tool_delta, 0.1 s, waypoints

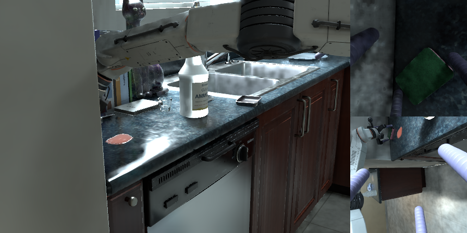R 362 120 1131, -83 50 -26, -4 41 91, 116. L -291 305 911, -61 79 -2, 36 30 88, 115. Camera 349, -1 28 96, 100 2 0

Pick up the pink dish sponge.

R500500500500500500500 L497501501500500500470
